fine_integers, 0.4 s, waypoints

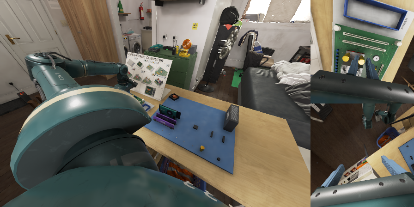R 329 -267 295, 1 1 -100, 0 100 1, 110. L 222 655 64, 0 2 -100, -95 -31 0, 22. Base. Head 57 40. Camera 76 73 497, 42 64 -64, 84 -54 0
32923,-26748,29517,27,31331,97,11000,22233,65525,6424,-25331,18335,183,2190,0,0,0,9967,6978

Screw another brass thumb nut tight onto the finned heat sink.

32855,-26846,29514,24,31322,116,11000,23115,65341,6395,-27396,15347,242,2048,-38,-39,11,9960,6975
